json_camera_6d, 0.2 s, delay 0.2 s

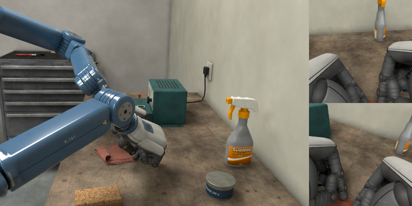R -52 172 964, -25 72 64, 93 0 36, 0, tips 30 62 114, 26 60 173, 9 62 106, -14 57 94, -32 55 85. L -63 155 1008, 12 98 -17, -90 4 -44, 0, tips 30 -63 114, 25 -67 177, 9 -62 106, -14 -57 94, -31 -55 85. Camera 469, 4 -95 -30
{"right": {"position": [-0.052, 0.172, 0.964], "rotation": [-0.259, -0.692, 0.673, 0.932, 0.004, 0.363], "gripper": 0.000, "thumb": [0.030, 0.062, 0.114], "index": [0.026, 0.060, 0.173], "middle": [0.009, 0.062, 0.106], "ring": [-0.014, 0.057, 0.094], "little": [-0.032, 0.055, 0.085]}, "left": {"position": [-0.063, 0.155, 1.008], "rotation": [0.423, -0.207, -0.882, -0.898, 0.038, -0.439], "gripper": 0.000, "thumb": [0.030, -0.063, 0.114], "index": [0.025, -0.067, 0.177], "middle": [0.009, -0.062, 0.106], "ring": [-0.014, -0.057, 0.094], "little": [-0.031, -0.055, 0.085]}}

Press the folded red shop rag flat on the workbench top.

{"right": {"position": [-0.051, 0.172, 0.967], "rotation": [-0.259, -0.692, 0.673, 0.932, 0.003, 0.362], "gripper": 0.000, "thumb": [0.030, 0.062, 0.114], "index": [0.024, 0.068, 0.177], "middle": [0.009, 0.062, 0.106], "ring": [-0.014, 0.057, 0.095], "little": [-0.031, 0.055, 0.086]}, "left": {"position": [-0.063, 0.156, 1.008], "rotation": [0.423, -0.207, -0.882, -0.898, 0.038, -0.439], "gripper": 0.000, "thumb": [0.031, -0.063, 0.115], "index": [0.023, -0.074, 0.179], "middle": [0.009, -0.062, 0.106], "ring": [-0.014, -0.057, 0.095], "little": [-0.031, -0.055, 0.085]}}
